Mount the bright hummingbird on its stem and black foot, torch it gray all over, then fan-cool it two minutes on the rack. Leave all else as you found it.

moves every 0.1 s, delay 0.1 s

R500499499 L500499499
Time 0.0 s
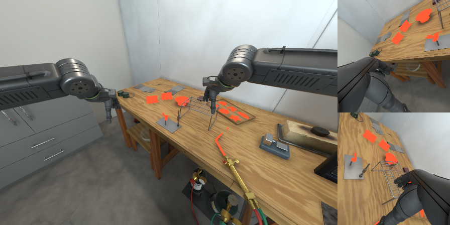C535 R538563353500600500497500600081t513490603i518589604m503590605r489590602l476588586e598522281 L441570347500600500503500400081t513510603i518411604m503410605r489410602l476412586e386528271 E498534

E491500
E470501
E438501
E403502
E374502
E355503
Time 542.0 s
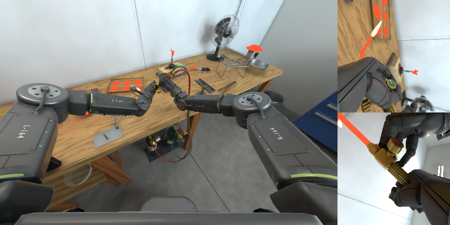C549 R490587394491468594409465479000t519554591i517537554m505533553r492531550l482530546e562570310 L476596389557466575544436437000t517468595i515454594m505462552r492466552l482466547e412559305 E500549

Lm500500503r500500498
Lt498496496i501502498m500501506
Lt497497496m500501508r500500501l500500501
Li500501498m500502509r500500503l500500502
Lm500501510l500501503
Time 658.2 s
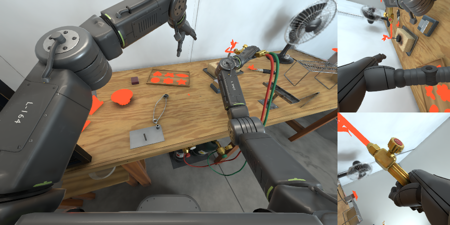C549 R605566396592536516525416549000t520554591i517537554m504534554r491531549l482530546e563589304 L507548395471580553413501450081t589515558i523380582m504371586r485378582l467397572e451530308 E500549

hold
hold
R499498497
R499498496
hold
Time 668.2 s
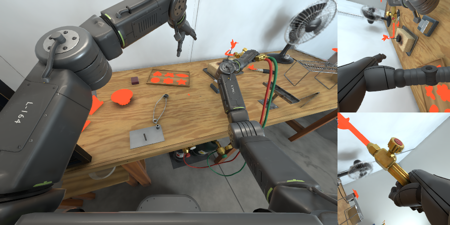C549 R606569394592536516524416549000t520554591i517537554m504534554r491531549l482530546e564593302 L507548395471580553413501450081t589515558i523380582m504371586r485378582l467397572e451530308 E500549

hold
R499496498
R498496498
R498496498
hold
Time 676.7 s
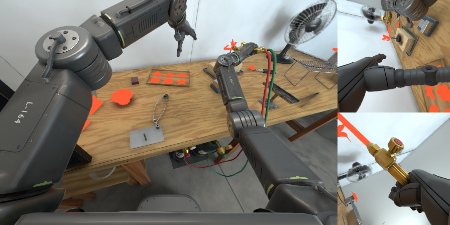C549 R604564400592536516525416549000t520554591i517537554m504534554r491531549l482530546e561584307 L507548395471580553413501450081t589515558i523380582m504371586r485378582l467397572e451530307 E500549

hold
R499498496
hold
R499497496
hold
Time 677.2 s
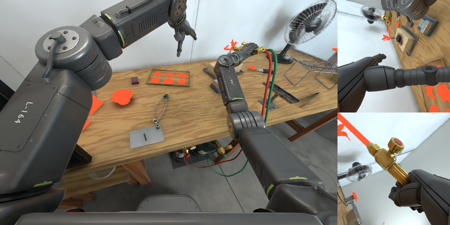C549 R604564399592536516524416549000t520554591i517537554m504534554r491531549l482530546e561584306 L507548395471580553413501450081t589515558i523380582m504371586r485378582l467397572e451530307 E500549

R499497497
R499497496
hold
R499497496
hold
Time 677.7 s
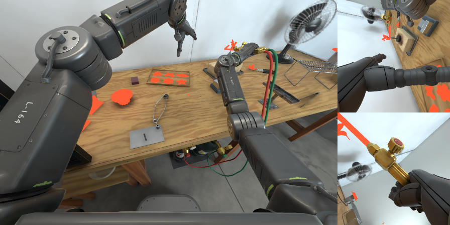C549 R604563399592536516525416549000t520554591i517537554m504534554r491531549l482530546e562585306 L507548395471580553413501450081t589515558i523380582m504371586r485378582l467397572e451530308 E500549

R499497497
R499497497
hold
R499497496
hold
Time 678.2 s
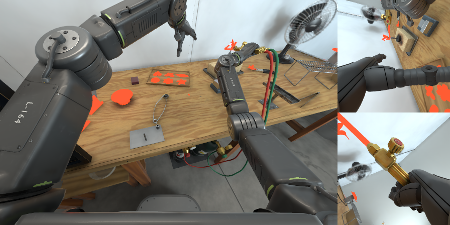C549 R604563398592536516525416549000t520554591i517537554m504534554r491531549l482530546e562586306 L507548395471580553413501450081t589515558i523380582m504371586r485378582l467397572e451530308 E500549

hold
hold
R499497498
hold
R499496498
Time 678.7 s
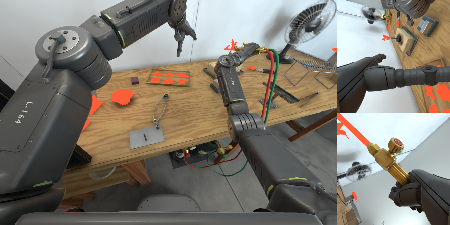C549 R605563398592536516525416549000t520554591i517537554m504534554r491531549l482530546e562586305 L507548395471580553413501450081t589515558i523380582m504371586r485378582l467397572e451530308 E500549

hold
R499496498
hold
R498496498
R498496498
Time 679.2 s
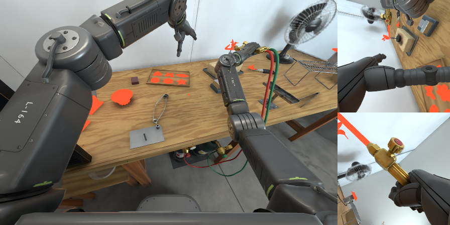C549 R605563398592536516525416549000t520554591i517537554m504534554r491531549l482530546e562586306 L507548395471580553413501450081t589515558i523380582m504371586r485378582l467397572e451530308 E500549

R498495499
hold
hold
R498496499
hold
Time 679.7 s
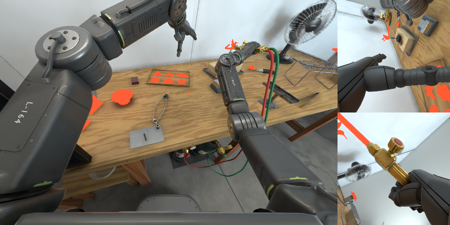C549 R605562398592536516524416549000t520554591i517537554m504534554r491531549l482530546e562585306 L507548395471580553413501450081t589515558i523380582m504371586r485378582l467397572e451530307 E500549

hold
hold
hold
R498496498
hold
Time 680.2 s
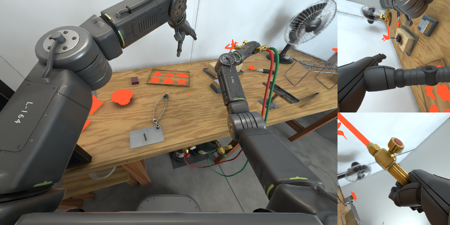C549 R605562398592536516524416549000t520554591i517537554m504534554r491531549l482530546e562585306 L507548395471580553413501450081t589515558i523380582m504371586r485378582l467397572e451530307 E500549

R498495499
hold
R499496499
hold
R499496498
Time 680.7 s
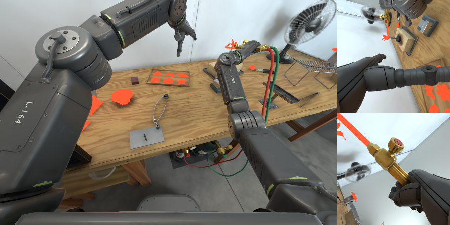C549 R604561399592536516524416549000t520554591i517537554m504534554r491531549l482530546e562585306 L507548395471580553413501450081t589515558i523380582m504371586r485378582l467397572e451530307 E500549

R498496498
R498496499
R498496499
R498496499
hold
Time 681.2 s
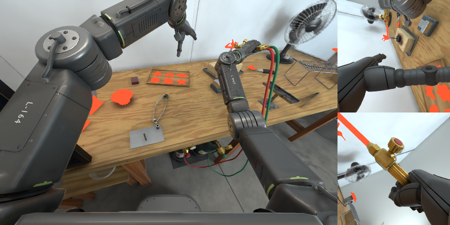C549 R604560399592536516525416549000t520554591i517537554m504534554r491531549l482530546e562584306 L507548395471580553413501450081t589515558i523380582m504371586r485378582l467397572e451530308 E500549

R498496499
hold
R498496499
R498496498
R498495498
